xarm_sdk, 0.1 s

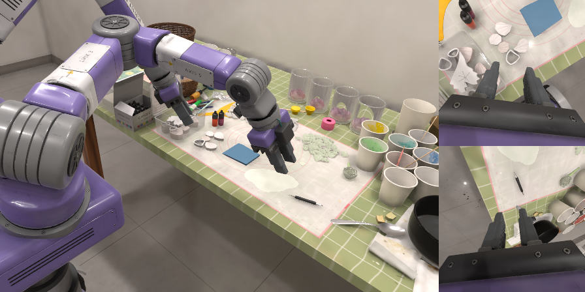R 469 -351 154, 34 -32 -88, 94 7 33, 26. L 511 14 103, 36 -31 -88, -65 -76 0, 43. Camera -111 -636 629, 63 52 -57, 67 -74 5
right.set_servo_cartesian([469.1, -351.2, 154.3, 159.3, 19.1, 87.1])
right.set_gripper_position(236)
left.set_servo_cartesian([511.3, 14.0, 102.7, 179.9, -28.0, -40.5])
left.set_gripper_position(390)

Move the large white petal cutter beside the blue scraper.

right.set_servo_cartesian([496.8, -344.8, 131.1, 166.8, 23.0, 94.8])
left.set_servo_cartesian([511.1, 13.8, 103.1, 180.0, -28.0, -40.5])
